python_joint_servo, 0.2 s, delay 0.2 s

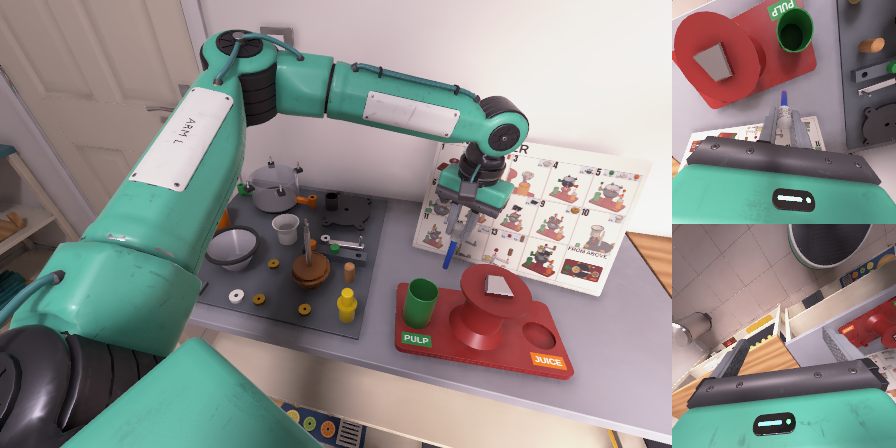R joints 7 117 24 121 -50 100 -141, 360 -390 381, 0 0 -100, 0 100 0, 110. L joints 111 28 -111 92 108 -80 53, 616 118 177, 0 1 -100, 11 99 1, 19. Torso joints 545. Base. Head 36 40. Camera 123 49 565, 62 45 -64, 59 -81 0
right.servo_j([0.125, 2.040, 0.416, 2.112, -0.880, 1.744, -2.467])
right.gripper.move(0.110)
left.servo_j([1.940, 0.489, -1.930, 1.611, 1.888, -1.391, 0.928])
left.gripper.move(0.019)
torso.move(0.545)
base.move(0.000, 0.000, 0.000)
head.move(0.630, 0.698)

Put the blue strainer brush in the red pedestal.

left.servo_j([1.915, 0.219, -1.887, 1.367, 1.940, -1.417, 0.981])
left.gripper.move(0.010)
head.move(0.629, 0.698)
